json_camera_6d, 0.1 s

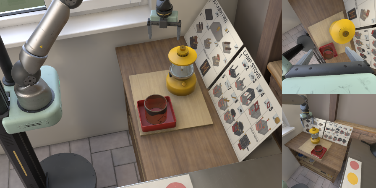R 101 -251 1644, 5 67 74, 99 7 -13, 110. Base. Camera 2209, -5 -67 -74
{"arm": {"position": [0.101, -0.251, 1.644], "rotation": [0.138, -0.738, 0.661, 0.989, 0.071, -0.127], "gripper": 0.110}, "base": [0.000, 0.000, 0.000]}

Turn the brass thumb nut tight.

{"done": true}
